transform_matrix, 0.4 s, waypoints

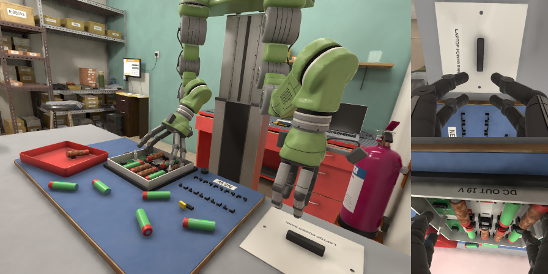R 446 3 51, 59 -11 -80, 2 99 -13, 126, tips 18 -74 147, 18 89 139, -18 74 146, -18 -74 146. L 471 424 88, 0 0 -100, 100 -2 0, 31, tips 19 24 147, 18 -24 147, -18 -24 146, -18 24 146. Base. Camera 878 488 314, -78 -55 -28, -59 80 9
right matrix: -0.808 0.022 0.589 0.446 -0.056 0.992 -0.114 0.003 -0.587 -0.126 -0.800 0.051; gripper: 0.126; thumb: 0.018 -0.074 0.147; index: 0.018 0.089 0.139; middle: -0.018 0.074 0.146; ring: -0.018 -0.074 0.146
left matrix: 0.016 1.000 -0.003 0.471 1.000 -0.016 -0.003 0.424 -0.003 -0.003 -1.000 0.088; gripper: 0.031; thumb: 0.019 0.024 0.147; index: 0.018 -0.024 0.147; middle: -0.018 -0.024 0.146; ring: -0.018 0.024 0.146
base: 0.000 0.000 0.000

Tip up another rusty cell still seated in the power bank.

right matrix: -0.809 0.011 0.587 0.444 -0.073 0.990 -0.119 -0.001 -0.583 -0.139 -0.801 0.050; index: 0.018 0.045 0.153; middle: -0.018 0.074 0.147
left matrix: 0.016 1.000 -0.003 0.471 1.000 -0.016 -0.002 0.424 -0.002 -0.003 -1.000 0.088; thumb: 0.019 0.023 0.146; middle: -0.018 -0.023 0.146; ring: -0.018 0.023 0.146
